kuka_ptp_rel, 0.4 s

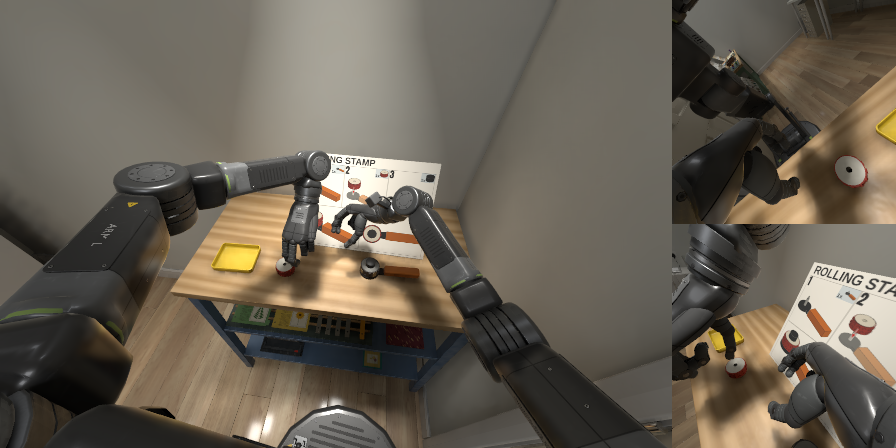R joints 50 0 -37 59 63 -67 -1, 532 103 135, -37 43 -83, 76 65 0, 45, tips 15 17 124, 24 77 125, 6 77 125, -10 40 66, -21 39 60. L joints 83 27 -97 66 111 -108 -142, 446 202 146, -1 0 -100, 100 -5 -1, 44, tips 15 -17 124, 23 -76 125, 6 -76 125, -10 -40 66, -22 -39 59. Torso joints 386. Base. Camera 72 18 660, 68 15 -71, 22 -98 0

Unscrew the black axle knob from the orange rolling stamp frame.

R: PTP_REL {A1 -0.05, A2 0.04, A3 -0.01, A4 0.16, A5 -0.03, A6 -0.02, A7 0.08}
R: GRIP(45.9)
L: PTP_REL {A1 0.02, A2 0.07, A3 0.01, A4 0.15, A5 0.01, A6 0.03, A7 0.08}
L: GRIP(44.0)
SET_base({forward 5.6, left 36.3, turn_left -12.28})
